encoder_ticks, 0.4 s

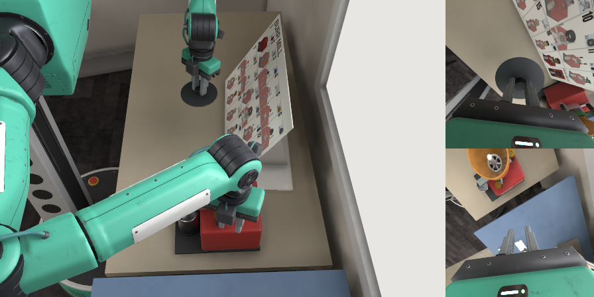R joints 102 79 -105 112 -90 86 -37, 489 -457 1120, 0 -1 -100, 94 -34 0, 24. L joints 77 31 -101 118 -103 76 -46, 420 62 988, -8 -7 -99, 71 -70 -1, 22. Torso joints 782. Base. Camera 457 -852 1887, 2 61 -79, 100 -3 0
3204,2946,848,3326,1023,3022,1627,24,2925,2405,904,3395,871,2918,1525,22,782,0,0,2048

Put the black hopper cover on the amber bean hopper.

3203,2946,847,3327,1022,3021,1628,24,2947,2254,939,3274,917,2941,1583,12,783,0,0,2048
